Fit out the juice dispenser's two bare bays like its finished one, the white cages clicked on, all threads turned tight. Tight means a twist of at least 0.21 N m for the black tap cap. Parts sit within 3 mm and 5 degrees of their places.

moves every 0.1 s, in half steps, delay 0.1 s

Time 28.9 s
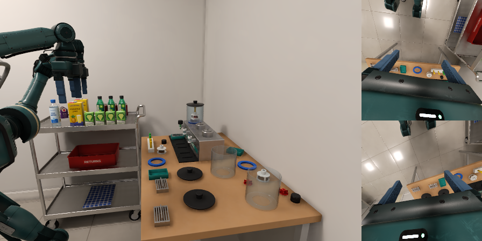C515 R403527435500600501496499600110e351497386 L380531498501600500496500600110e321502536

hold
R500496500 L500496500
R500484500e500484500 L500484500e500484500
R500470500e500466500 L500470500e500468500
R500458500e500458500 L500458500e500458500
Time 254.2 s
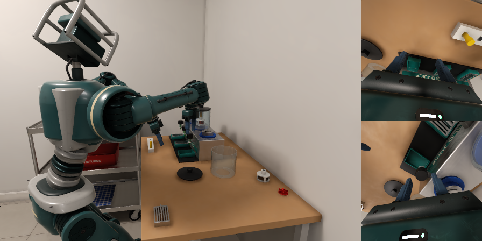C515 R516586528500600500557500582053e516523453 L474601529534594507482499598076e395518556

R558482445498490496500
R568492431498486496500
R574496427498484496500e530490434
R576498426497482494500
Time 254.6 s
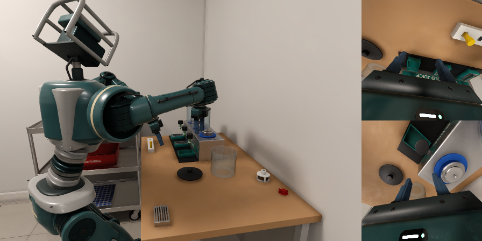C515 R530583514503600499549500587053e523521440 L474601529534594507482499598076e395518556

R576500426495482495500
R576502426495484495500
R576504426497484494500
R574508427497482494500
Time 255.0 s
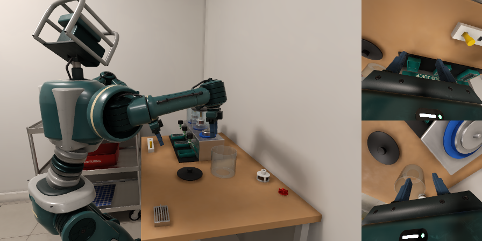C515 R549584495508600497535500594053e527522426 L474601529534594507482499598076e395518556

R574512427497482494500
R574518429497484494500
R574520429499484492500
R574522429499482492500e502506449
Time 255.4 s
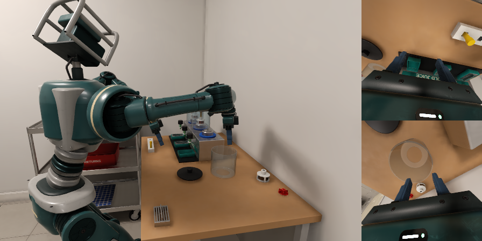C515 R563587481513599497524500597053e529524413 L474601529534594507482499598076e395518556

R572526429497482494500
R572528431499482494500
R572532431499484494500
R572532433499484492500
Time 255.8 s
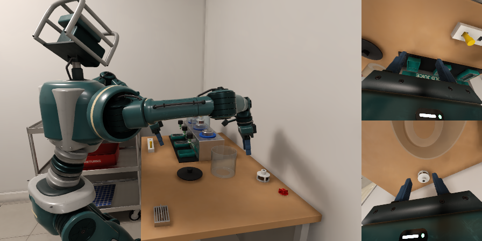C515 R579594465517598498511500599053e529528404 L474601529534594507482499598076e395518556

R570536433499482492500
R568538433499482494500
R568540433499484494500
R567542436501486494500
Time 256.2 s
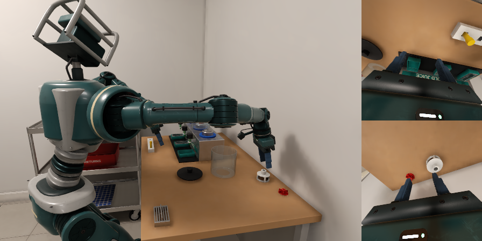C515 R595602450522597500497500600053e529533400 L474601529534594507482499598076e395518556

R563542440502488496500
R551542452
R534540468500498498500
R516538484
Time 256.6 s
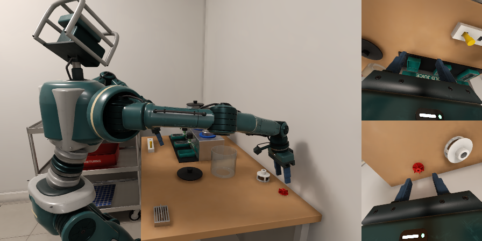C515 R606611439524597502492500600053e530539402 L474601529534594507482499598076e395518556

R504530498
R500518500
hold
hold
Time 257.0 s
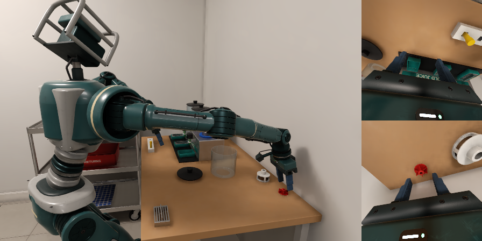C515 R607616438525597502492500600053e530541404 L474601529534594507482499598076e395518556

hold
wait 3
R500502500500506500500
R500504500500514500500
R500506500500520500500
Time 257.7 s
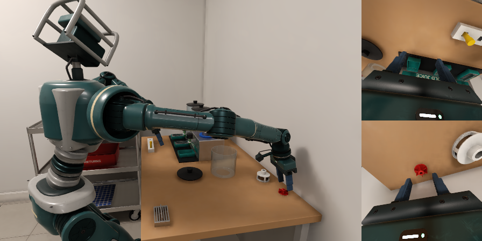C515 R607616438525597500499500600053e530541404 L474601529534594507482499598076e395518556

R500508500500526500500
R500508498500530500500
R500510498500530500500
R502512498500526500500
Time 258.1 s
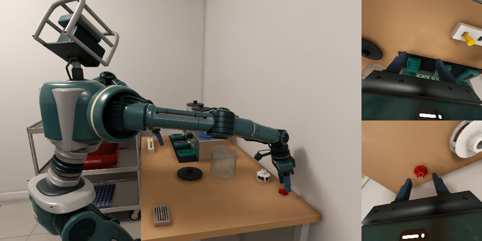C515 R607618438524597496518500598053e530542407 L474601529534594507482499598076e395518556

R502514498500522500500
R500518500500512500500
R498522500
R500514500
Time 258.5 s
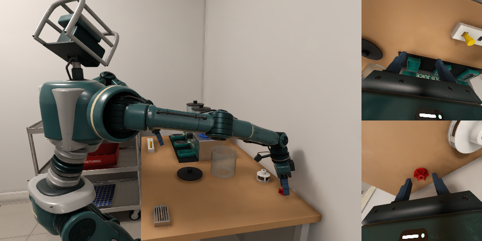C515 R607622438524597493528500596053e530545411 L474601529534594507482499598076e395518556

hold
R500500500
R500500500500500500472
hold
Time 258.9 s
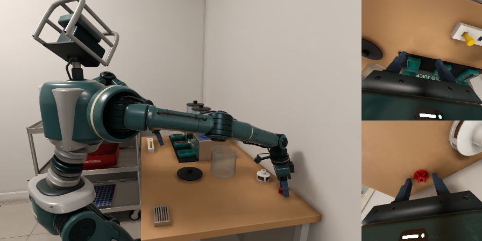C515 R607623438524597493528500596051e529545411 L474601529534594507482499598076e395518556

hold
hold
hold
hold
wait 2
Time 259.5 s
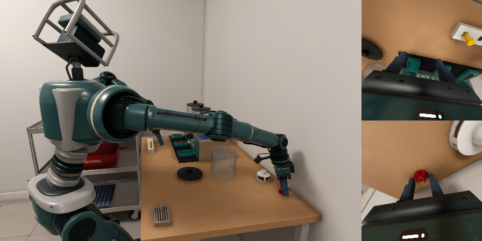C515 R607623438524597493528500596036e529545411 L474601529534594507482499598076e395518556

R497484504
R491464511e505468487
R480450531500492500500
R466444550500484500500
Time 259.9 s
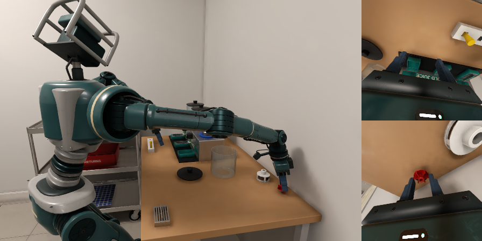C515 R605616441524597494526500597036e530540408 L474601529534594507482499598076e395518556

R456442566498478500500
R450440573498474500500
R447440577500470502500
R447442577500470502500
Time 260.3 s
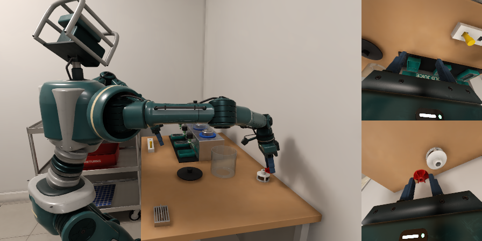C515 R592601459525597499503500600036e530532406 L474601529534594507482499598076e395518556

R447446579500470500500
R445448581500470500500
R445450579500472502500
R443454581500472502500e496474533
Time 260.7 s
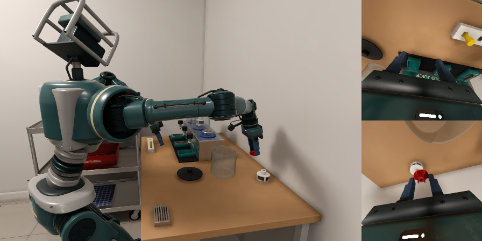C515 R580590477524597504481500598036e530527410 L474601529534594507482499598076e395518556

R444458583500470500500e495472539
R442460584500470500500
R440464584500470500500
R442466586500472500500
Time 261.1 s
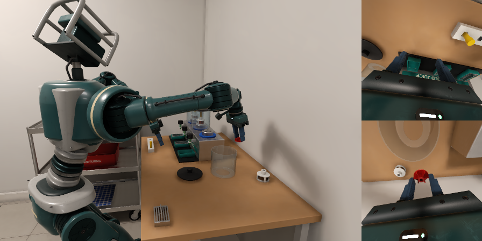C515 R569582493523597509462501592036e528522419 L474601529534594507482499598076e395518556

R440470588502472502500
R438476588502470502500
R438480588500470500500
R440482588500472500500
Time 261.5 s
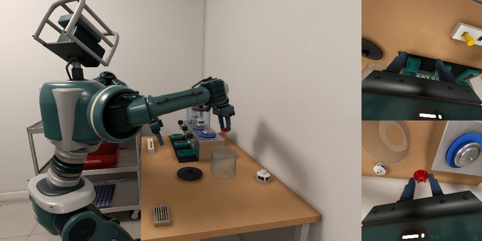C515 R556576513520597514442500581036e525520433 L474601529534594507482499598076e395518556

R438486588500474500500
R440492584500478500500
R450500569502488500500
R464508551
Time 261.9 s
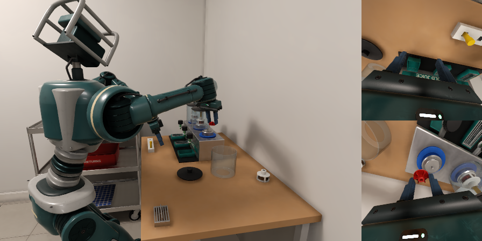C515 R543574531517597517430500571036e519520448 L474601529534594507482499598076e395518556

R481518528
R495524511
R500518502e498500504
R500506500
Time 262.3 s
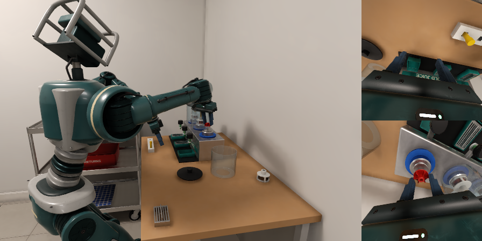C515 R541578535517597518430500571036e517522452 L474601529534594507482499598076e395518556

hold
hold
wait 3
R502508500
R502516502
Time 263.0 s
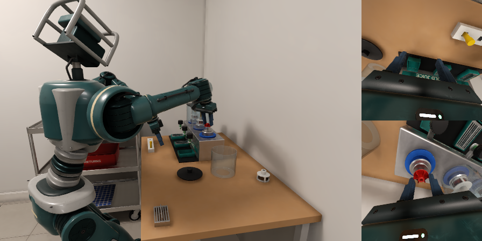C515 R540578535517597518430499571036e517522452 L474601529534594507482499598076e395518556

R502518502
R500514500
R500508500
hold
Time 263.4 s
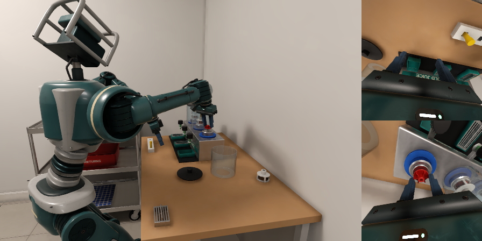C515 R541582535517597518430500571036e517523452 L474601529534594507482499598076e395518556

hold
hold
R500508500
R500514500
R500512500
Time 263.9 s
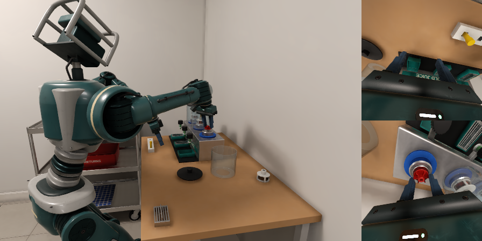C515 R541583535517597518430500571036e517524452 L474601529534594507482499598076e395518556

hold
hold
R500500500500500500516
hold
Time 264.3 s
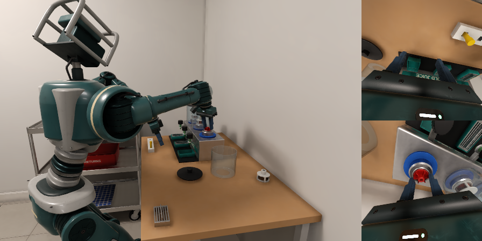C515 R541584535517597518430500571037e517524452 L474601529534594507482499598076e395518556

hold
R500500500
hold
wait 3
R500478500
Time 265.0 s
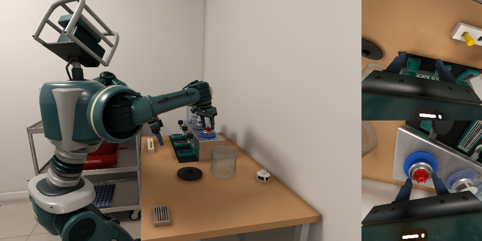C515 R541584535517597518430500571052e517524452 L474601529534594507482499598076e395518556

R502456498500500500486
R510446487500502500500
R521452473500506500500
R538476451500510500500
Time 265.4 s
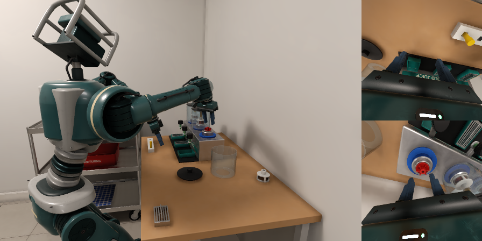C515 R543574532518597518432500573038e518519449 L474601529534594507482499598076e395518556

R554504433498512500500
R563526422498514500500
R565536420500516500500
R565540420500516500500
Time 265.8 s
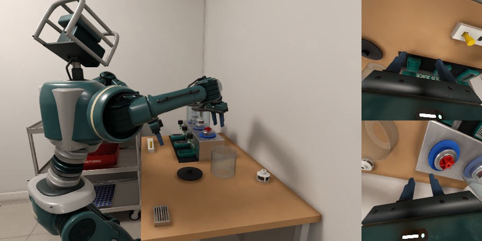C515 R556578516520597515440500580038e525521436 L474601529534594507482499598076e395518556

R565538420500514500500
R565538420500514500500
R563540420500516500500e512510448
R563540422498516500500e509514457
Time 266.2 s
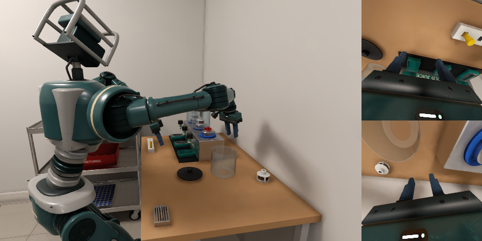C515 R570586498521597513449500586038e528525423 L474601529534594507482499598076e395518556

R565536422500516500500e507516457
R565538420500516500500e505520457
R565538420500516500500e504522463
R563540422500516500500
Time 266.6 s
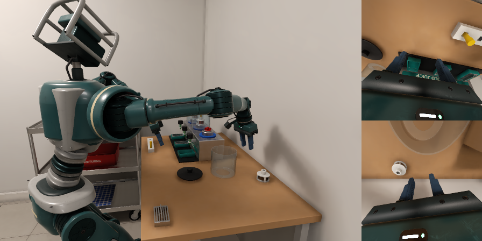C515 R585595480522597510460500592038e530529414 L474601529534594507482499598076e395518556

R559542424498514500500
R549542440
R535540457500502498500
R518538480
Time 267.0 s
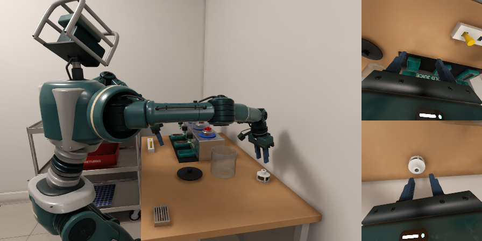C515 R596605465523597508466500594038e530534411 L474601529534594507482499598076e395518556

R503532494
R500518500
R500506502
hold
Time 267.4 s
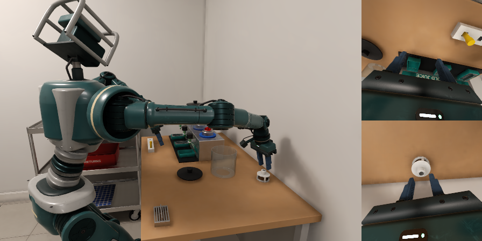C515 R596609465524597508466500594038e530536411 L474601529534594507482499598076e395518556

hold
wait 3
R500516500
R500532500
R500536500
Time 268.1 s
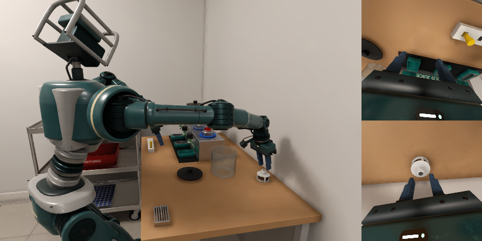C515 R596611465524597508466500594038e530538412 L474601529534594507482499598076e395518556

R502528500
R500516500
hold
hold
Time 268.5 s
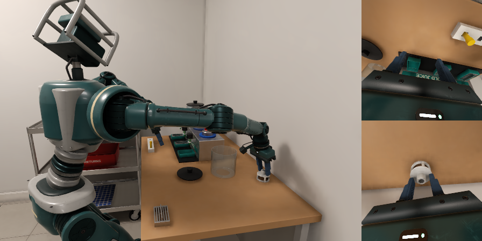C515 R596616466524597508466500594038e530540413 L474601529534594507482499598076e395518556

R500500498500500500471
hold
hold
hold
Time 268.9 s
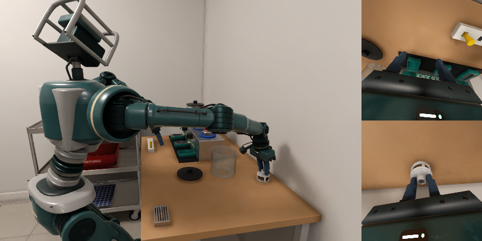C515 R596616465524597508466500594020e530540413 L474601529534594507482499598076e395518556

hold
hold
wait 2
R500478502
R497454504
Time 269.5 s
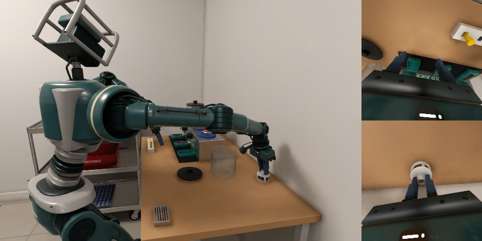C515 R596614465524597508466500594020e530539413 L474601529534594507482499598076e395518556

R484432518500496500500
R472420534500490500500
R462416549500486500500
R453422560500486502500e497460512
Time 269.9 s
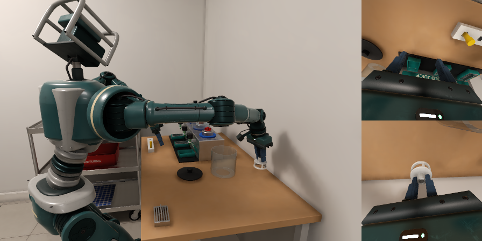C515 R589595474523597510459500591020e530532411 L474601529534594507482499598076e395518556

R448430567498486502500e495462523
R444436569498486500500e495468529
R442440571500484500500e493470529
R440442572500484500500
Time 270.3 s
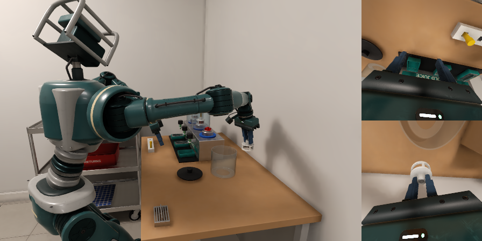C515 R578583488522597512450500587020e529524417 L474601529534594507482499598076e395518556

R438448574500486500500
R437452578500486500500
R437458580500486502500
R435464580500486502500
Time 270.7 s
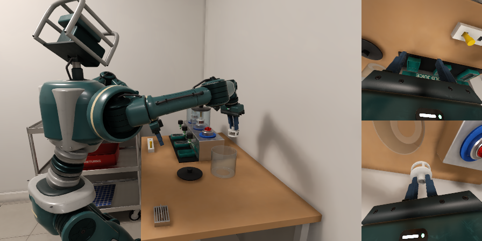C515 R564572505520597514441500581020e526519428 L474601529534594507482499598076e395518556

R433472581500484500500
R431478583502486500500
R432486585502486500500
R435492580500488500500
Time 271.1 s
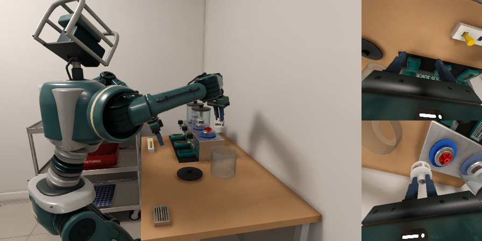C515 R548567526518597517431500573020e521517442 L474601529534594507482499598076e395518556

R447502565500492500500e469496558
R461510547
R481518526
R493526509
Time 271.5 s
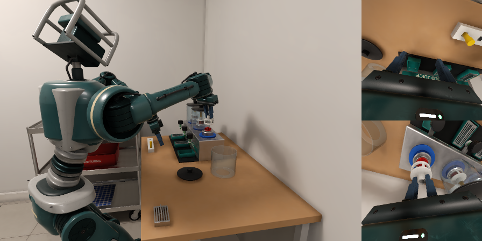C515 R541569535518597517430500571020e516517452 L474601529534594507482499598076e395518556

R500518500
hold
R500500500
hold
hold
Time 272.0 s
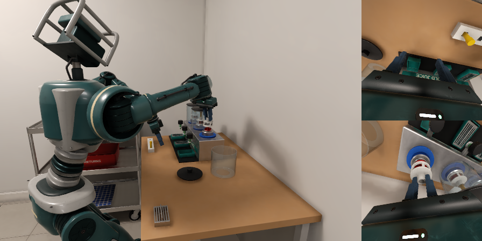C515 R541571535518597517430500571020e516518452 L474601529534594507482499598076e395518556

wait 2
R500514500
R500530502
R500534500
R500528500
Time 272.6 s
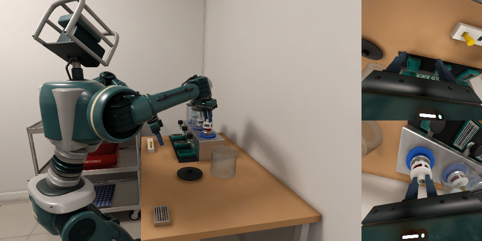C515 R541575535518597517430500571020e517521452 L474601529534594507482499598076e395518556

R500520500
R500514500
R500514500
R500518500
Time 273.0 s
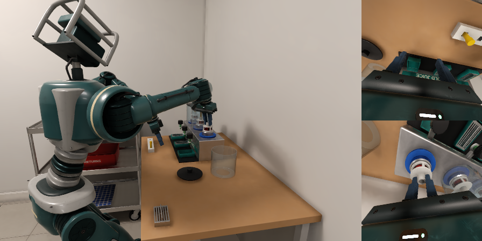C515 R541578535518597518430500571020e517522452 L474601529534594507482499598076e395518556

R500524500
R500528500
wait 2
R500532500
R500536500
R500538500
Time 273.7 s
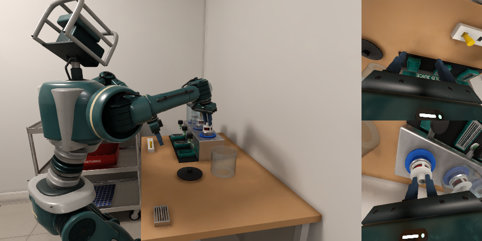C515 R540578535519596518430500571020e517522452 L474601529534594507482499598076e395518556

R502542500
hold
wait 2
R500532502
R500524502
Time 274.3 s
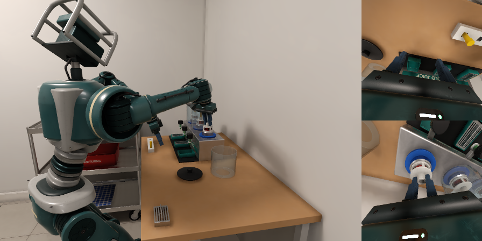C515 R540578535519597518430500571020e517522452 L474601529534594507482499598076e395518556

R500516502
R500508500
R500502500
R500496502
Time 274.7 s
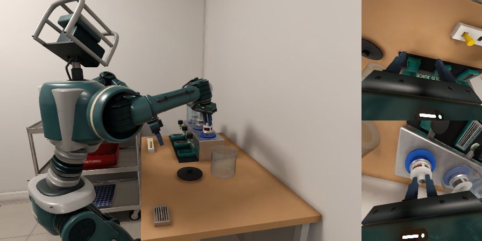C515 R540578535518597518430500571020e517522451 L474601529534594507482499598076e395518556

R500494502
hold
hold
R500500500500500500500
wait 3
R500500500500500500519
